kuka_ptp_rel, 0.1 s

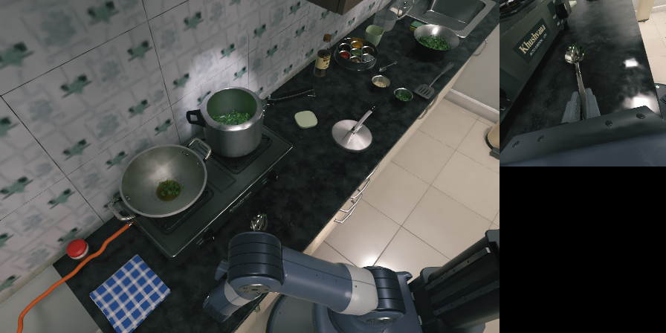R joints 3 57 102 -59 64 159, 368 -185 823, -32 -75 -57, -92 39 0, 13. Torso joints 499. Camera 369 193 1873, -2 -58 -82, -100 4 0

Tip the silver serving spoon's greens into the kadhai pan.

PTP_REL {A1 -0.01, A2 -0.06, A3 0.05, A4 0.03, A5 -0.02, A6 -0.03}
GRIP(5.0)
